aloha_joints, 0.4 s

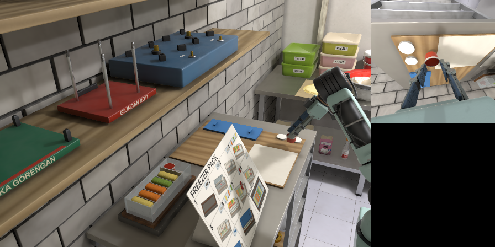R joints 33 48 -53 86 73 81 61, 403 -466 96, 54 15 -83, -27 96 0, 42. Torso joints 339. Base. Camera 169 881 825, 45 -77 -46, -87 -48 -5
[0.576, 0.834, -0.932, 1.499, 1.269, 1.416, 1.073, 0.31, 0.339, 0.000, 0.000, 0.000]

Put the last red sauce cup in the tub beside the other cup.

[0.384, 0.743, -0.947, 1.578, 1.221, 1.377, 1.132, 0.24, 0.340, 0.000, 0.000, 0.000]
